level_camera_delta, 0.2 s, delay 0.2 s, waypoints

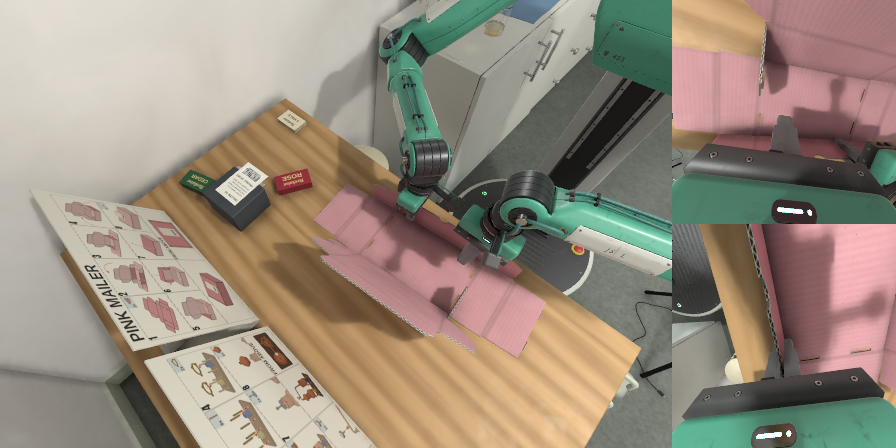R 148 743 445, -1 100 -1, -62 -1 -78, 3. L 230 675 294, -22 98 -4, -76 -14 63, 0. Base. Camera 770, -5 87 49, 100 6 0

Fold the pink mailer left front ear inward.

R501501499500500500497 L591489513505500498501 B500500500
